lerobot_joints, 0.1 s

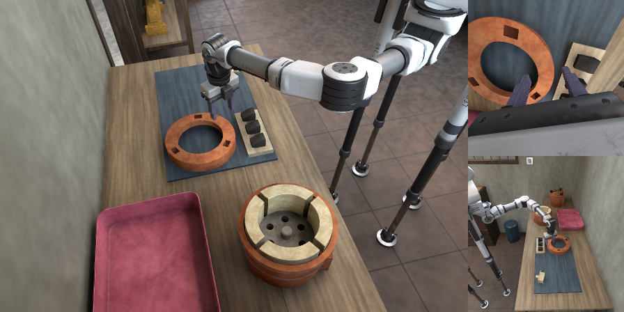R joints -2 98 96 91 82 84 7, 641 -382 103, 0 0 -100, -99 11 0, 60. Torso joints 597. Base. Camera 1158 250 834, -43 -49 -76, -71 70 -5
{"j1.pos": -1.9, "j2.pos": 97.6, "j3.pos": 96.2, "j4.pos": 91.3, "j5.pos": 82.4, "j6.pos": 83.5, "j7.pos": 7.4, "grip.pos": 54, "t1.pos": 597.5, "forward.pos": 0.0, "left.pos": 0.0, "turn_left.pos": 0.0}

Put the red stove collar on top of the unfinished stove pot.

{"j1.pos": -2.0, "j2.pos": 97.7, "j3.pos": 96.4, "j4.pos": 91.8, "j5.pos": 82.9, "j6.pos": 83.2, "j7.pos": 6.8, "grip.pos": 54, "t1.pos": 597.5, "forward.pos": 0.0, "left.pos": -0.1, "turn_left.pos": 0.0}
